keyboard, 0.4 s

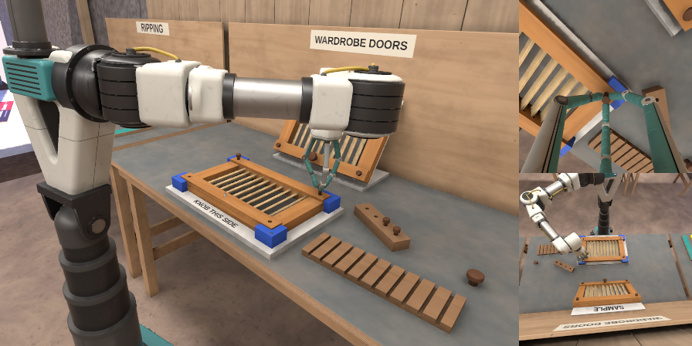R 181 458 905, -2 100 -1, 84 1 -54, 13, tips 0 -11 200, 11 8 200, -12 8 200. Base. Camera 549, 0 42 91, 100 0 0

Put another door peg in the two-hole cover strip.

> d1 f1 k1 x13
